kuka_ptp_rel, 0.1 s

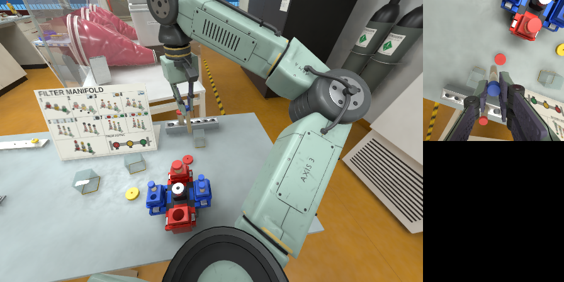R joints 32 114 -65 99 118 -109 36, 624 178 281, 2 0 -100, -67 74 -1, 16. Torso joints 618. Base. Head 11 46. Camera 235 16 549, 68 14 -72, 20 -98 0

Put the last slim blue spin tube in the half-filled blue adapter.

PTP_REL {A1 0.24, A2 1.01, A3 1.44, A4 2.61, A5 2.56, A6 0.45, A7 3.64}
GRIP(0.3)
